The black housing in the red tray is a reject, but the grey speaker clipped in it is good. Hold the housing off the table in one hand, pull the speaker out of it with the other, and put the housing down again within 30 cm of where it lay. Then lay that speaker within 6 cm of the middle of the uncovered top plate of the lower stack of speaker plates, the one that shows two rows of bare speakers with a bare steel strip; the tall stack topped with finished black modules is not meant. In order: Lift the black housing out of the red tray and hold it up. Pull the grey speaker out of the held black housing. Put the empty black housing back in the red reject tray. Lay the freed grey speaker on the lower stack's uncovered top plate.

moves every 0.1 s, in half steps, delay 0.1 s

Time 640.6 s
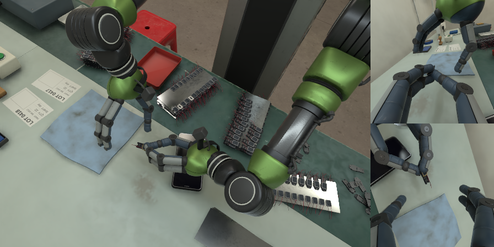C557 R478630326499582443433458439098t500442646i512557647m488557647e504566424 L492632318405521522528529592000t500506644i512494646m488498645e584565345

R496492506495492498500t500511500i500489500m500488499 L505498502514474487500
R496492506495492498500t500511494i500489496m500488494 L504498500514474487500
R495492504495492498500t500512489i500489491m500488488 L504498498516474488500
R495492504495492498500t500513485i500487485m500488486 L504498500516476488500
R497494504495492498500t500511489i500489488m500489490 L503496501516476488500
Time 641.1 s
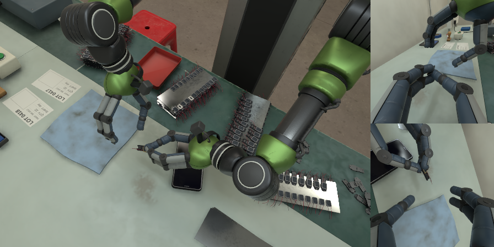C557 R477629327504580441436456437059t500461638i512538641m488536638e505566424 L493632317405528508514518597000t500506644i512494646m488498645e590566352

R497494504495492498500t500511494i500489493m500490495 L503496501516476488500
R499494503495494498500t500510498i500490497m500491498 L503496501517476490500
R499494503495494498500t500504499i500497499m500498499 L504498500517476490500
R499494503495494498500t500509495i500493497m500493497 L504498500519476489500
R499496503495492498500t500502499i500498499m500498499 L504498500520476491500
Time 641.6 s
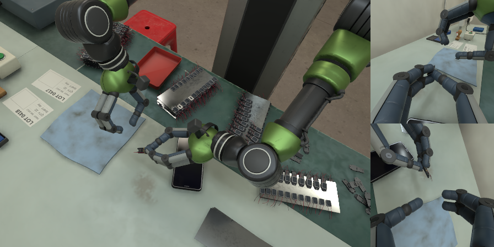C557 R477628327508578438438455436032t500476629i512525630m488524630e505566424 L493632317407536497499505600000t500506644i512494646m488498645e594566358

R501496502494492496500t500508497i500494498m500494498 L503496501520476491500
R503498501494492496500t500498503i500500502m500500502 L503498501520476491500
R503498501495492498500t500503500i500497500m500497500 L502496499522476490500
R503498501495492498500t500496502i500501501m500502501 L504498498523476492500
R504498498495494498500m500502501 L504496498523476492500t500495498
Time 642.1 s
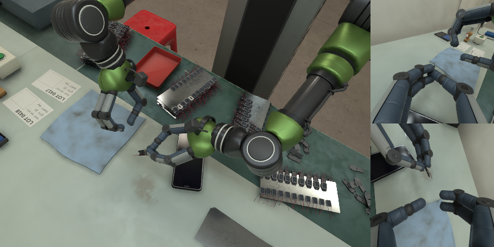C557 R477627327513575436441454434022t500481628i512520630m488519630e505566424 L494632316411544488482492598000t500506644i512494646m488498645e598566361

R504498498495494498500m500502501 L504496498523478493500
R505500497495494498500t500499501 L504498500523478493500
R505500497495492498500 L504498500523478493500
R507500497495492498500 L502498499525478492500
R507500497495492498500 L502496499526478494500
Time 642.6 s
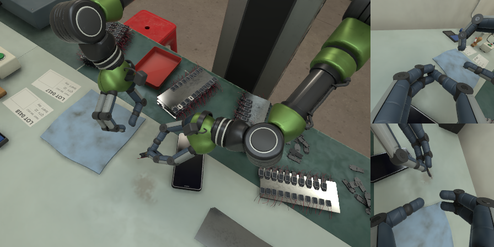C557 R477627326517573434443452433027t500477630i512521630m488521630e505566423 L494632315416551482467478592000t500506644i512494646m488498645e600566364

R509502496495494498500 L502496499526478494500
R509502496495494498500 L504498500526478494500
R510504493495494498500 L504498498526478494500
R510504493493492499500 L504498498527478496500
R512504492493492499500 L502496499530478497500
